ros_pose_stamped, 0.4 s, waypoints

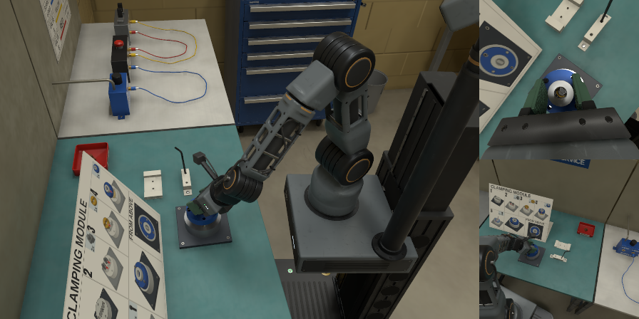R 436 74 96, 54 -38 -75, -57 -82 1, 44. Base. Camera 390 777 903, -5 -73 -68, -100 3 4
pose: {position: {x: 0.4358, y: 0.0740, z: 0.0963}, orientation: {x: 0.893, y: -0.279, z: 0.334, w: 0.110}}
gripper: {position: 0.0435}
base: {forward: 0.0000, left: 0.0000, turn_left: 0.000}

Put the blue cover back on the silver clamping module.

pose: {position: {x: 0.4358, y: 0.0740, z: 0.0843}, orientation: {x: 0.893, y: -0.275, z: 0.340, w: 0.109}}
gripper: {position: 0.0312}
